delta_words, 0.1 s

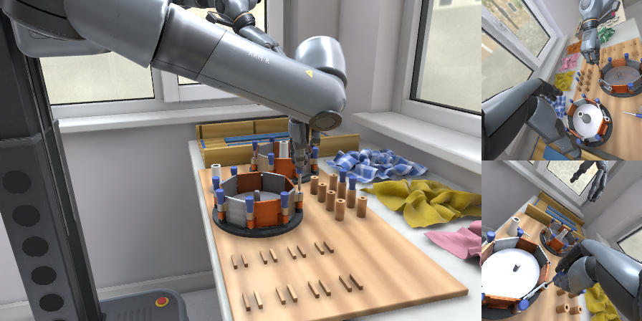R 108 227 627, 0 100 8, 11 -7 99, 6, tips 17 36 123, 25 59 125, 6 58 124, -14 43 56. L 51 93 923, 1 100 0, -81 1 59, 96, tips 17 13 122, 29 -106 123, 6 -107 125, -18 -107 121. Base. Camera 368, -1 34 94, 100 4 0

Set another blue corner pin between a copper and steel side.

R down 5 tipaway 0 close 6t504527489i499484494m500487493r500500500 L right 0t500500500 B500500500
